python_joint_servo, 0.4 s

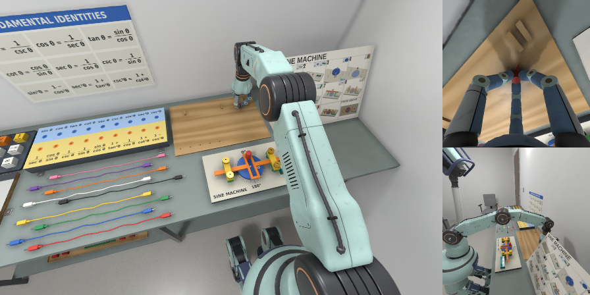R joints 4 56 43 1 70 156, 659 -47 24, 0 0 -100, -94 -34 0, 11, tips 0 -14 146, 12 7 146, -12 7 146. Torso joints 199. Base. Camera 45 193 635, 53 -13 -84, -24 -97 0
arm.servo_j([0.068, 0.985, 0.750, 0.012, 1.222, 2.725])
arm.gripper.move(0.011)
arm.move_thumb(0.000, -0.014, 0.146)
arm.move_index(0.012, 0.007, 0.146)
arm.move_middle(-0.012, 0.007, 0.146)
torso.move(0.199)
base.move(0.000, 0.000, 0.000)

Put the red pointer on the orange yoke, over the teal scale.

arm.servo_j([0.077, 0.890, 0.887, 0.015, 1.180, 2.503])
arm.gripper.move(0.000)
arm.move_thumb(0.000, -0.009, 0.144)
arm.move_index(0.005, 0.003, 0.142)
arm.move_middle(-0.004, 0.003, 0.142)
